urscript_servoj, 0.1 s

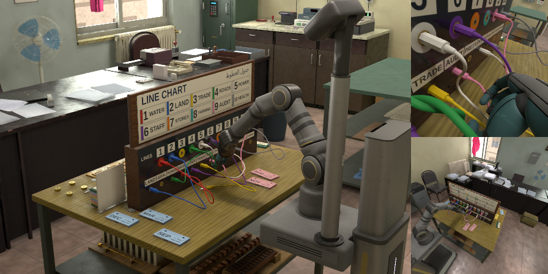R joints 18 33 15 105 98 -34 -23, 580 -116 91, 51 12 -85, 10 -99 -8, 16, tips 14 20 90, 14 60 91, 5 37 62. Torso joints 553. Base. Camera -711 1570 942, 59 -74 -32, -78 -62 -1
servoj([0.3055, 0.5762, 0.2570, 1.8279, 1.7130, -0.5898, -0.3996])
rq_move(205)
set_thumb([0.014, 0.020, 0.090])
set_index([0.014, 0.060, 0.091])
set_middle([0.005, 0.037, 0.062])
set_torso([0.553])
set_base([0.000, 0.000, 0.0000])

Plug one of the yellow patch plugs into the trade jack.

servoj([0.2748, 0.4408, 0.2094, 2.0743, 1.4300, -0.5314, -0.1815])
set_thumb([0.014, 0.019, 0.090])
set_middle([0.005, 0.036, 0.062])
